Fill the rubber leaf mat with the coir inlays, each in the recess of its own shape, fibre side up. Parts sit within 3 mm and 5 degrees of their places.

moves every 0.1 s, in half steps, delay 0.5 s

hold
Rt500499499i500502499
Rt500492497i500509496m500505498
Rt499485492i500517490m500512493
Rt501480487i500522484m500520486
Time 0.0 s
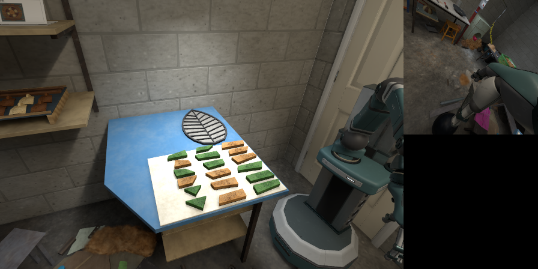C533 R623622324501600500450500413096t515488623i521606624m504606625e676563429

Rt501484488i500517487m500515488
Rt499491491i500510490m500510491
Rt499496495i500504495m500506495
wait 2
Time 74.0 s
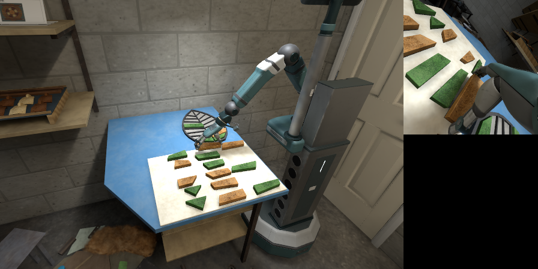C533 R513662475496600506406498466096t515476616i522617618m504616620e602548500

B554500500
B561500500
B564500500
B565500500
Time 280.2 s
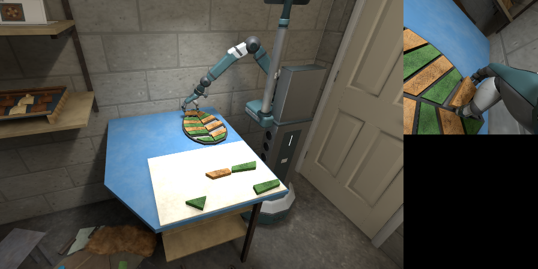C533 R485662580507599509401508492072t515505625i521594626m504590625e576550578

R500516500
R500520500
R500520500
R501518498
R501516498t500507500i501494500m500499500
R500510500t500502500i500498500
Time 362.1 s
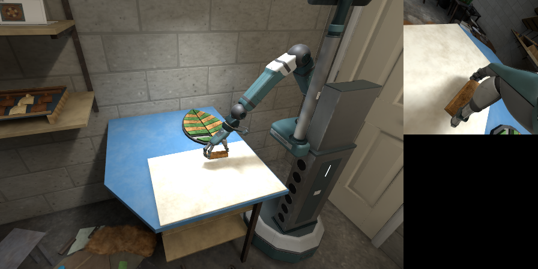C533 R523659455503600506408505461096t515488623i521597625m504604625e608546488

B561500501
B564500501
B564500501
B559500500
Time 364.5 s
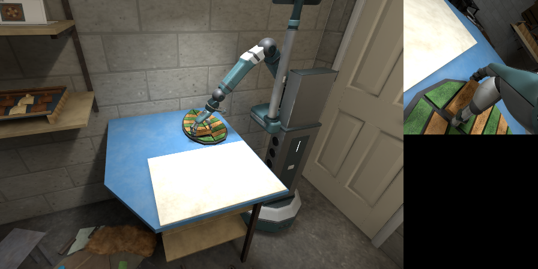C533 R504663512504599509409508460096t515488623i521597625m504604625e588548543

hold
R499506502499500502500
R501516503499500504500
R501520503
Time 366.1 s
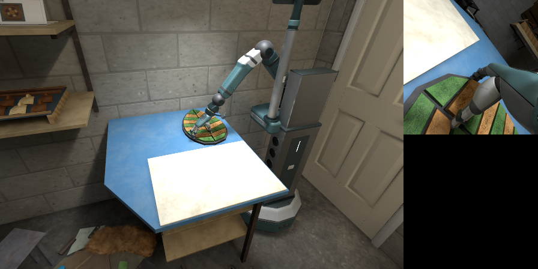C533 R504669513502600509409506460096t515484622i522601625m504607624e585550542

hold
Rt500501500
R500496500
R500484500
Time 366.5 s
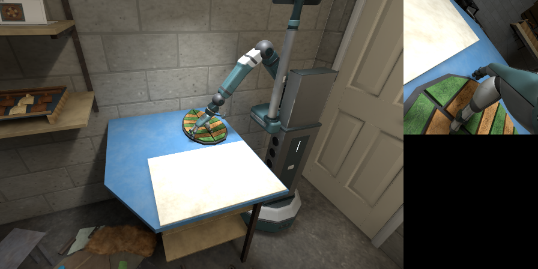C533 R504669513503600509409506460096t515480620i522612621m504612622e585550542

R500470500t500501500
R502464501
R502468501
R500482500
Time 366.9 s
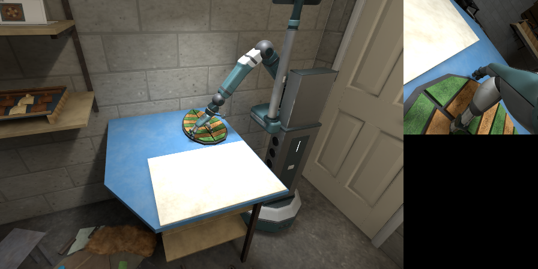C533 R504669513503600509409506460096t515482620i522612621m504612622e585550542

R500494500
hold
hold
R503480499
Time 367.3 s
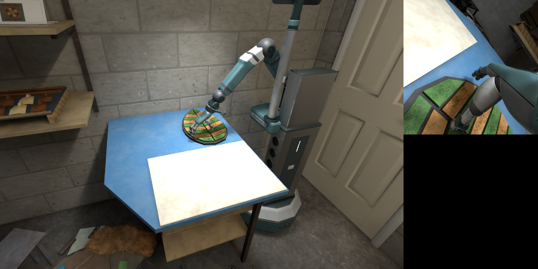C533 R504662513502600509409506460096t515483620i522612621m504612622e588547543

R507462497
R527452492500498500500
R552452488500494500500
R574454485500492500500
R588458486500490500500
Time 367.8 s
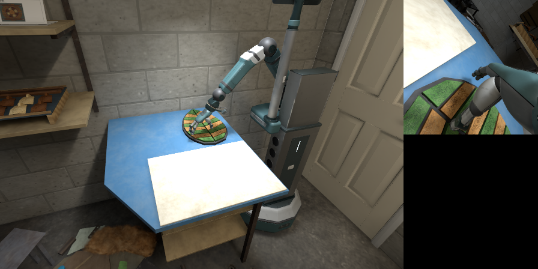C533 R504661513503600509409506460096t515483620i522612621m504612622e589546544

R594464487501490498500
R596468489501490498500
R593472492500490500500
R587478497500492500500
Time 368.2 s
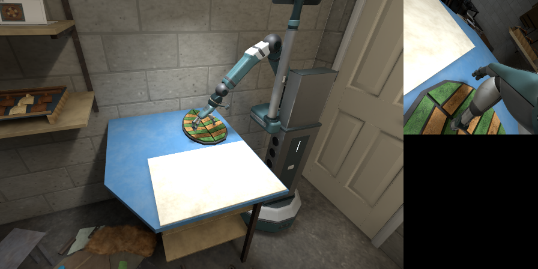C533 R511651511502600509410506457096t515483620i522612621m504612622e600539546

R569486499499494497500
R546492498499496497500
R524498497
hold
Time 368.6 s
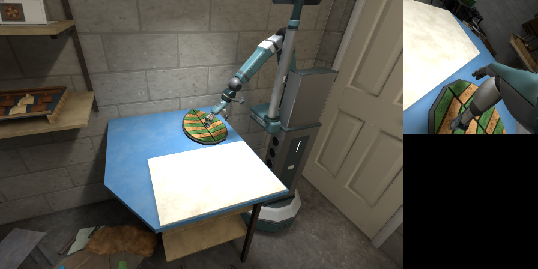C533 R530644509501600509413505451096t515483620i522612621m504612622e617533550

hold
hold
hold
hold
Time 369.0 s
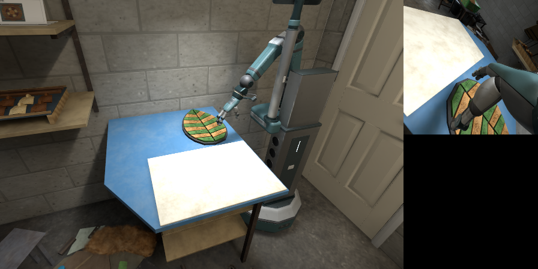C533 R543641509501600509415505447096t515483620i522612621m504612622e626531553

hold
hold
hold
hold
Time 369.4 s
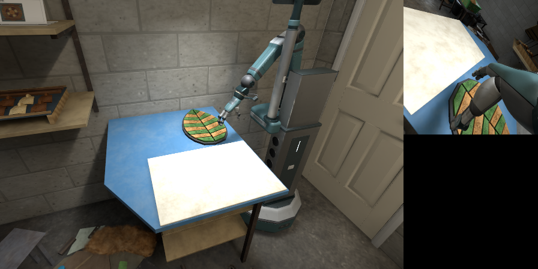C533 R543641509501600509415506447096t515483620i522612621m504612622e626531553

hold
hold
hold
hold
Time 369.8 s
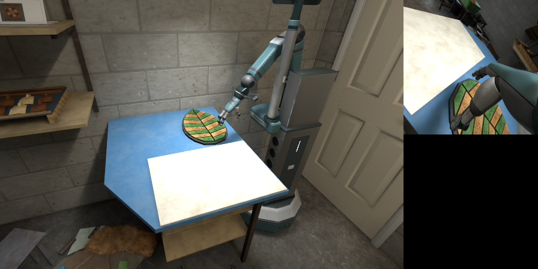C533 R543641509501600509415506447096t515483620i522612621m504612622e626531553

hold
hold
hold
hold
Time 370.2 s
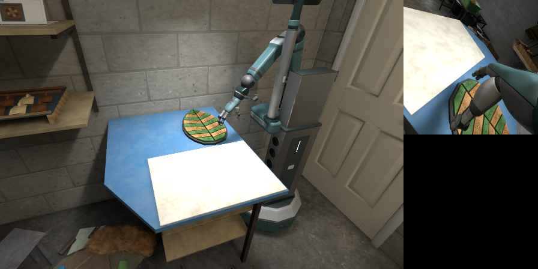C533 R543641509501600509415506447096t515483620i522612621m504612622e626531553

done
